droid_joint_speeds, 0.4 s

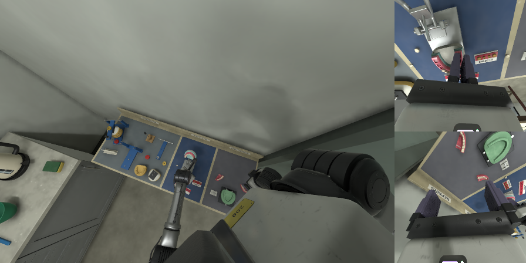R joints -65 10 0 140 4 -74 8, 20 -260 223, 0 0 -100, 0 100 0, 94. L joints 0 6 -50 84 9 -72 -34, 270 -21 65, 2 -17 -99, -99 -13 0, 6. Torso joints 689. Base. Camera 202 -36 961, 27 -23 -94, -65 -76 0

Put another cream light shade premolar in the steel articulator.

[0.00, 0.00, 0.00, 0.00, 0.00, 0.00, 0.00, 0.00, 0.01, -0.01, 0.00, -0.06, 0.00, 0.05, -0.01, 1.00, 0.000, 0.000, 0.000, 0.000]
